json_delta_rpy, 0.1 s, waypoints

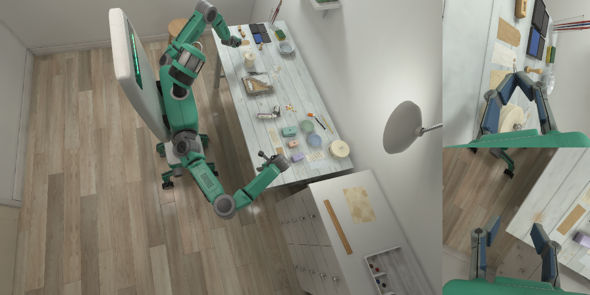R 417 -447 233, -9 25 -97, 94 35 0, 50. L 606 602 122, 66 43 -62, 51 34 79, 1. Base. Camera 4 -739 1441, 16 35 -92, 97 -25 7

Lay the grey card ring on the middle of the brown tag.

{"right": {"position": {"x": 0.1, "y": 0.0, "z": -0.8}}, "left": {"position": {"x": 56.5, "y": 72.8, "z": -37.2}, "rotation": {"roll": 0.7, "pitch": -1.9, "yaw": -3.4}, "grip": 0.00}, "base": {"forward": 0.1, "left": 0.5, "turn_left": 0.0}}
